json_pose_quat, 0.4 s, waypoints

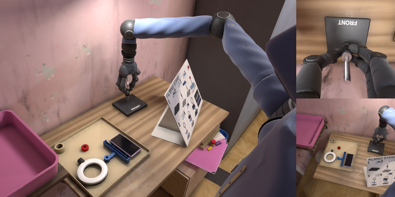R 872 -363 110, 1 -1 -100, 12 99 -1, 13, tips 0 -19 176, 15 17 178, -15 16 177. Base. Camera 120 462 851, 48 -66 -58, -77 -63 8
{"arm": {"position": [0.872, -0.363, 0.110], "rotation": [0.004, 0.060, 0.998, -0.004], "gripper": 0.013, "thumb": [0.000, -0.019, 0.176], "index": [0.015, 0.017, 0.178], "middle": [-0.015, 0.016, 0.177]}, "base": [0.000, 0.000, 0.000]}

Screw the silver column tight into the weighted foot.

{"arm": {"position": [0.870, -0.361, 0.110], "rotation": [0.002, 0.438, 0.899, -0.004], "gripper": 0.000, "thumb": [0.000, -0.007, 0.172], "index": [0.015, 0.009, 0.175], "middle": [-0.015, 0.010, 0.175]}}
